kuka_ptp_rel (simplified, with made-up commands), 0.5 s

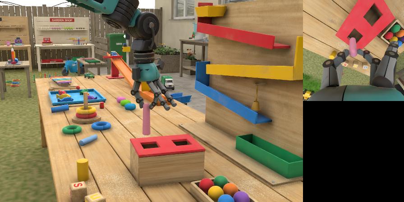R joints -12 68 53 0 56 65, 672 143 223, 6 2 -100, 60 -80 2, 16, tips 0 -17 121, 19 80 114, 0 14 123, -19 80 114. Camera 357 -719 446, 35 91 -23, 93 -36 0

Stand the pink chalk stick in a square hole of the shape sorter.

PTP_REL {A1 0.50, A2 1.87, A3 -2.51, A4 -0.04, A5 0.43, A6 0.39}
GRIP(1.5)
SET_middle({middle_x 0.0, middle_y 1.0, middle_z 0.0})
